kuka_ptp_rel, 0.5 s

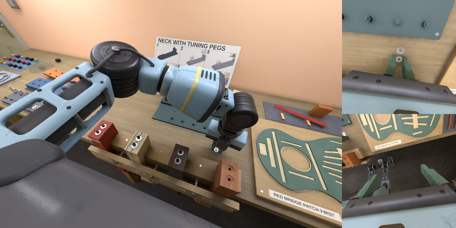R joints 40 115 23 126 132 -102 43, 291 -365 302, 0 0 -100, 0 -100 0, 110. L joints 123 1 -106 88 97 -74 -103, 450 -62 12, 0 0 -100, -14 -99 0, 17. Torso joints 404. Base. Head 20 48. Camera 188 27 447, 63 23 -74, 34 -94 0

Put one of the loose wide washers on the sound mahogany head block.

R: PTP_REL {A1 0.34, A2 -0.08, A3 0.03, A4 -0.05, A5 0.12, A6 -0.25, A7 0.02}
L: PTP_REL {A1 2.43, A2 0.48, A3 1.64, A4 0.75, A5 2.06, A6 -1.80, A7 -0.10}
L: GRIP(0.3)
SET_torso({t1 -1.0})
